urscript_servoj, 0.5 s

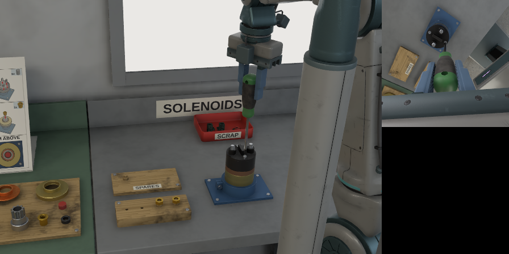R joints -32 5 -17 102 2 73 60, 459 118 286, 0 0 -100, -71 -71 0, 31. Torso joints 496. Base. Camera -546 326 730, 88 -7 -47, -6 -100 3
servoj([-0.5627, 0.0864, -0.2972, 1.7750, 0.0276, 1.2824, 1.0425])
rq_move(182)
set_torso([0.496])
set_base([0.000, 0.000, 0.0000])

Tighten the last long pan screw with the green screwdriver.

servoj([-0.4904, 0.0846, -0.2217, 1.7761, 0.0223, 1.2830, -0.0991])
rq_move(204)
set_base([0.000, 0.000, 0.0004])
